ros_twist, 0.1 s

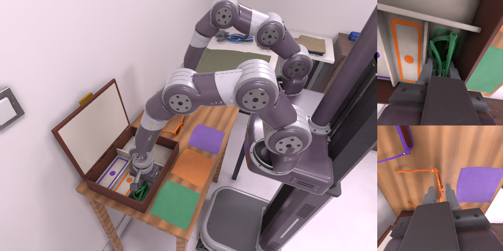R 452 -105 84, 1 0 -100, -98 -18 -1, 29. L 446 279 20, 0 0 -100, -100 0 0, 37. Base. Camera 160 667 813, 23 -67 -70, -93 -37 5

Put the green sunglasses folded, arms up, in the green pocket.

right_twist: {linear: {x: 0.000, y: 0.000, z: 0.000}, angular: {x: 0.00, y: 0.00, z: 0.00}}
right_gripper: {position: 0.029}
left_twist: {linear: {x: 0.000, y: 0.000, z: 0.000}, angular: {x: 0.00, y: 0.00, z: 0.00}}
left_gripper: {position: 0.035}
cmd_vel: {linear: {x: 0.000, y: 0.000}, angular: {z: 0.00}}
